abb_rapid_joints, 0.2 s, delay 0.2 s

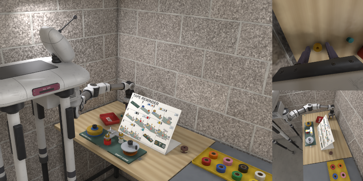R joints -37 88 98 46 86 83 73, 908 164 17, 0 0 -100, -99 -13 0, 51. Torso joints 640. Base. Camera -571 -1256 996, 69 63 -36, 68 -73 3
MoveAbsJ [-36.8,88.0,97.9,46.2,85.9,82.8,72.9], vmax, fine, tool0;
g_MoveTo 51.3;
Set_torso [639.7];
Set_base [0.0,0.0,0.0];

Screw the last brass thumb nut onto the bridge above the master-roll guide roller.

MoveAbsJ [-36.6,87.8,98.0,46.0,86.0,82.6,73.1], vmax, fine, tool0;
g_MoveTo 0.2;
